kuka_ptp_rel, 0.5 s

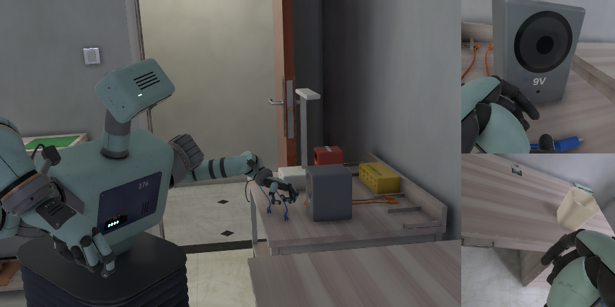R joints 100 107 -52 106 141 -90 55, 507 -334 273, -14 24 -96, 98 14 -10, 37, tips 13 5 95, 12 73 96, 5 37 62. L joints -39 27 58 127 118 -57 35, 283 492 36, 52 -59 -61, -75 -67 0, 12, tips 14 -22 91, 14 -57 92, 5 -36 63. Torso joints 93. Base. Camera 1030 -632 574, -63 73 -26, 77 64 -6

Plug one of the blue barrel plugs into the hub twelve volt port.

R: PTP_REL {A1 0.03, A2 -0.02, A3 0.02, A4 -0.03, A5 0.02, A6 -0.05, A7 0.02}
R: GRIP(37.6)
L: PTP_REL {A1 2.32, A2 -1.01, A3 -3.21, A4 1.81, A5 -5.95, A6 1.33, A7 2.41}
L: GRIP(11.3)
